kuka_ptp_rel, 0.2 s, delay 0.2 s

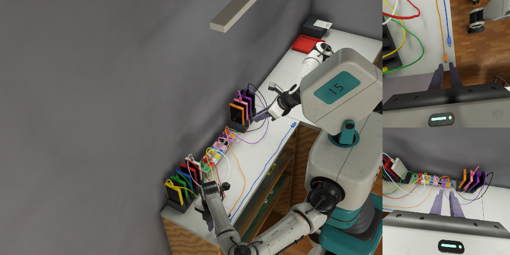R joints 105 33 -78 131 -107 102 94, 440 -98 244, 64 0 -77, 0 -100 0, 20. L joints 100 72 -106 115 -91 82 -48, 397 348 40, 0 1 -100, -100 0 0, 20. Torso joints 352. Base. Camera -141 1035 1544, 44 -53 -72, -83 -55 -11

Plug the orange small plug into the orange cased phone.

L: PTP_REL {A1 -1.11, A2 0.05, A3 -0.38, A4 0.02, A5 -1.07, A6 -1.50, A7 0.08}
